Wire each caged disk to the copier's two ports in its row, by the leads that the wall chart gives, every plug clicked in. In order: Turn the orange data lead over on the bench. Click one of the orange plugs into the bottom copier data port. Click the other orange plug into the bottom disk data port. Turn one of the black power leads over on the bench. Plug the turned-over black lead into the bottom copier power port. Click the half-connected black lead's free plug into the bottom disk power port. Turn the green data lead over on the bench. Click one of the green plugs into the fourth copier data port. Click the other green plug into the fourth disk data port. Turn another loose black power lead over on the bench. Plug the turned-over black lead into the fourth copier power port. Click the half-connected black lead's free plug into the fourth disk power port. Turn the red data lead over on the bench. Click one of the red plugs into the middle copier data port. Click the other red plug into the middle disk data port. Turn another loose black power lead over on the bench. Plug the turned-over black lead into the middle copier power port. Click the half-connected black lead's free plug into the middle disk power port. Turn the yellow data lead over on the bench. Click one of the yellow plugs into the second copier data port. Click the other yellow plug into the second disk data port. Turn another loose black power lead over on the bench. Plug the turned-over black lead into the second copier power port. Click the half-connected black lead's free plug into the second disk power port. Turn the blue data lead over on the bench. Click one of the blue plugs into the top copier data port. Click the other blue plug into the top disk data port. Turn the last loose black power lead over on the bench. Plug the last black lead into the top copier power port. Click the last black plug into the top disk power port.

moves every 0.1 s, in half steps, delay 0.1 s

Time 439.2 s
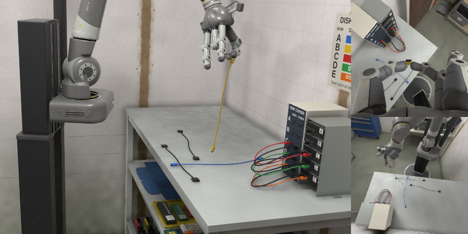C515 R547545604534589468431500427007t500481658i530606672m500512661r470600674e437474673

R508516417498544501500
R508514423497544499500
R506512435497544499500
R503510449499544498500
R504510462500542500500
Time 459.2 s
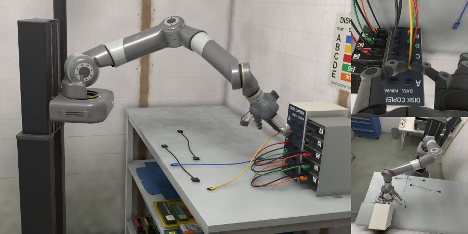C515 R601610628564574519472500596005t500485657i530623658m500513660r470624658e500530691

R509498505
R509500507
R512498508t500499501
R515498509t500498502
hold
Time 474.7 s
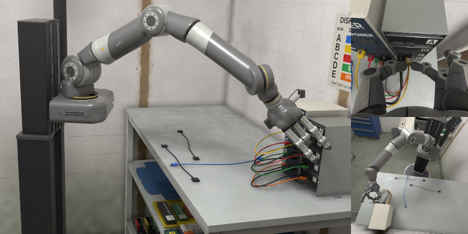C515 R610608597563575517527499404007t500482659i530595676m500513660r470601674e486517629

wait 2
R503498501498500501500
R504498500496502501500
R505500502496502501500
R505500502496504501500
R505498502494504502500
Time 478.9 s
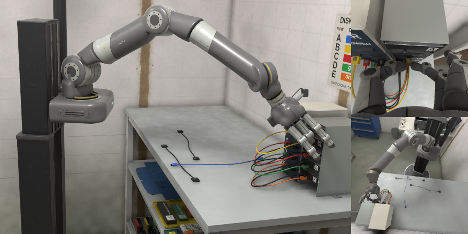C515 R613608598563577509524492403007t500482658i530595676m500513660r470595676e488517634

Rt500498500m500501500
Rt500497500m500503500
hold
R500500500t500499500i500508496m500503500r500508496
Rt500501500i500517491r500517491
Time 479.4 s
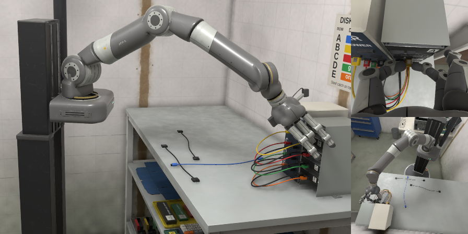C515 R613608598563577510524493403012t500480658i530595676m500515661r470595676e489518634

Ri500517490r500520488
R496500500502498499500i500516489r500516489
R488500496506496500500i500513490r500513490
R483500494510496498500i500511491r500509492
R483502494511496496500i500507494r500506495
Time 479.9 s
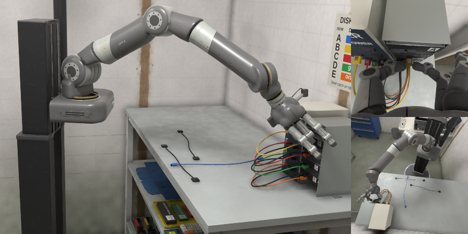C515 R612608598563577512525494403012t500481658i530617663m500517661r470618663e488518632

R486502497509496496500t500502499m500497499
R494502500t500506497i500497502m500490495r500498502
R500504500t500502499i500501500m500496498r500501500
R503508501t500507497i500497503m500490495r500496504
R500508500t500501500i500502499m500500501r500501499
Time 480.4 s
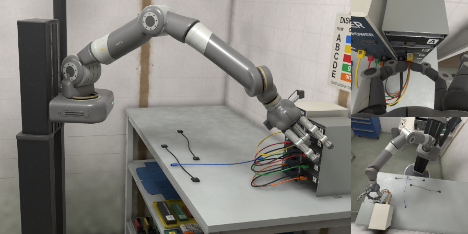C515 R610609597564574518527500404003t500484657i530623658m500510658r470623658e486518628

R500506500t500500501i500502499m500504503r500502498
R500504500m500507504
Rm500504502r500505496
R503500501t500499501
R505500502r500503497
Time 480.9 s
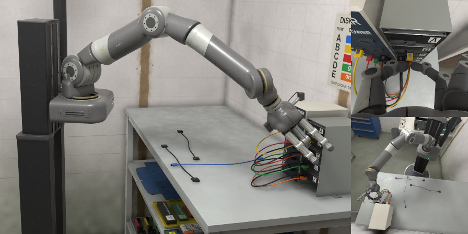C515 R610610597564574518527500404005t500485657i530624658m500514660r470623658e486519628

R510500504
R512498504
R513498506t500499501
R517500506
R520498507
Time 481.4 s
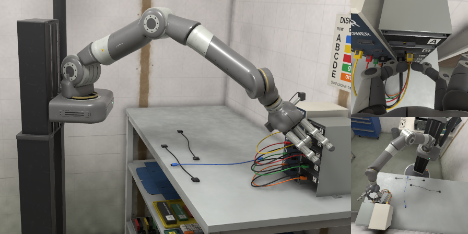C515 R611611597564575518527500404005t500485657i530623658m500513660r470625657e487520628

R521498509t500499502
R521498509t500499503
Rt500499501i500501499m500498499r500499501
Rt500502500i500498502m500495498r500494505
Rt500504499i500494505m500491496r500493506
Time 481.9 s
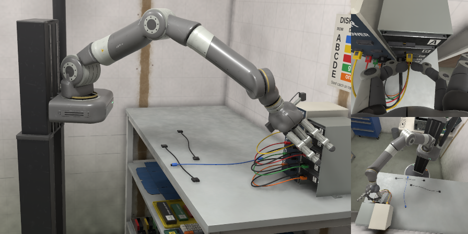C515 R611611597564575518528500404005t500484656i530623658m500512659r470624657e487520628

Rt500505499i500491507m500491496r500492506
Ri500491507m500493497r500492506
Rt500503501i500494505m500496498r500492506
Rt500501502i500497502m500498500r500492505
Rm500499500r500492505
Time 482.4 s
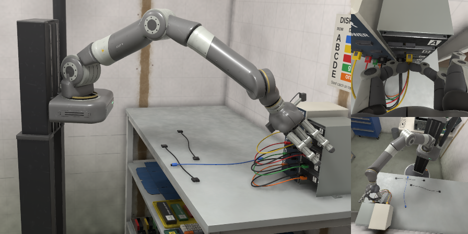C515 R611611598564575518528500404000t500486654i530610669m500508657r470613666e487520628

Rt500499503m500501501r500492505
R516496508i500502499m500502502
R511496506i500504497r500501500
R504496505i500506496m500502502r500506496
R494494502i500506495r500508495
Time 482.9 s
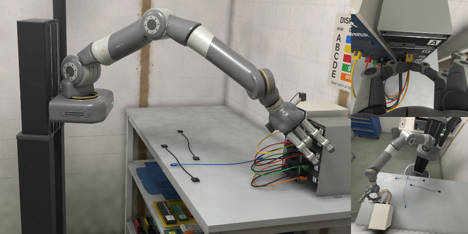C515 R611611597564574518528500404000t500486655i530611668m500509658r470606671e487520628

R487488501t500498502i500506495m500502501r500508495
R484482498t500496501i500507494m500504500r500510493
R486482497t500494501i500509493m500507500r500511491
R491486495t500494501i500507494r500510492
R496490495
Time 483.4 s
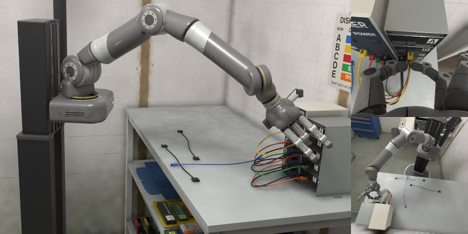C515 R608607597564574518527500404011t500482657i530622659m500516660r470620661e484516628

Rm500502500
R501500502
hold
R501500502
hold
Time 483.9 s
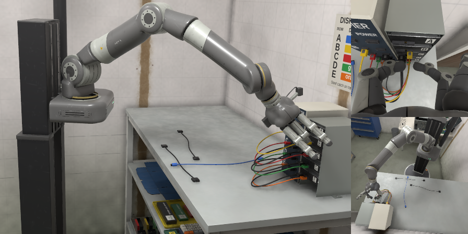C515 R608606597564574518527500404017t500479658i530624657m500519660r470625657e484515628

R497496499t500495500m500505500
R491488499
R482474499t500496500
R470456499499504503500
R459448506499510507500
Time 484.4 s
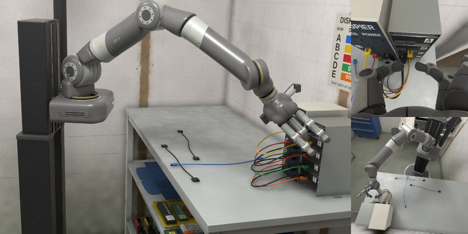C515 R604601596564575517526500403026t500475658i530624657m500523660r470625657e481510630

R453452521496518517500
R448464536495526524500
R447482550497532529500
R444502555496536534500
R442516558497540536500
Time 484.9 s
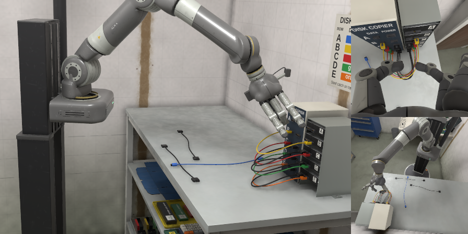C515 R589594606549587500501500400026t500474658i530624657m500524660r470625657e476496651

R439524563498542538500
R438528566500542537500
R438534566504542537500e521518580
R436538565509542537500
R436540565511542537500
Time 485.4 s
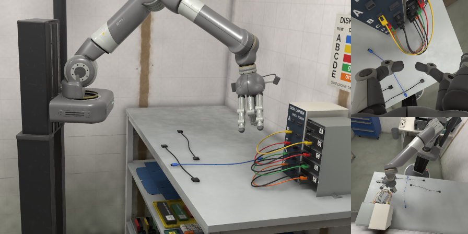C515 R573601622520598490465498406026t500474658i530624657m500524660r470625657e478496670

R435542563512542536500
R437544562514542535500
R440544559518540534500
R440544554522540532500
R441546552525542529500
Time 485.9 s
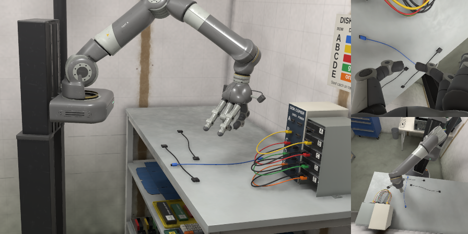C515 R553614640485599506430494429026t500474658i530624657m500524660r470625657e485504679

R445546550526542526500
R448546547528542526500
R451546544531542522500
R451548539532542520500
R454548536530540516500
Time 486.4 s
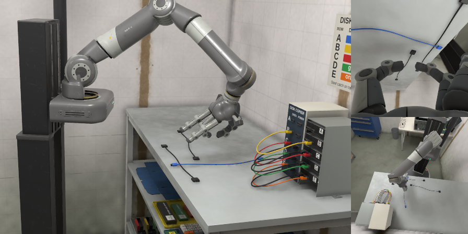C515 R539626654474588539409491460026t500474658i530624657m500524660r470625657e490509674

R458552534527534513500
R461552533523528508500
R466550529516520507500
R472542522510512503500
R481532516507506501500
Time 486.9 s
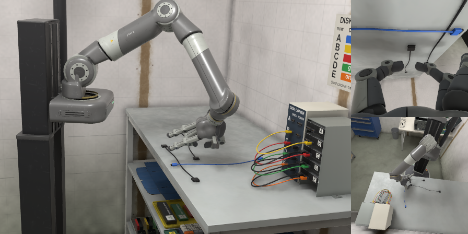C515 R530638662479578559403489480026t500474658i530624657m500524660r470625657e494514669

R489520509503504501500
R495510504
hold
hold
hold
hold
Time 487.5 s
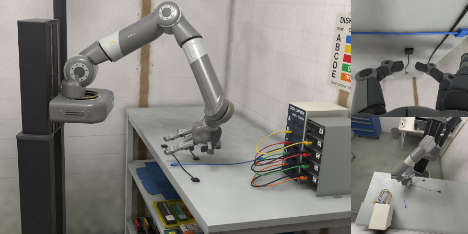C515 R527642664480576561402489482026t500474658i530624657m500524660r470625657e495516669

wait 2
R497510499500502500500
R495520498
R497528497500502500500
R497532499500502500500
R498526501
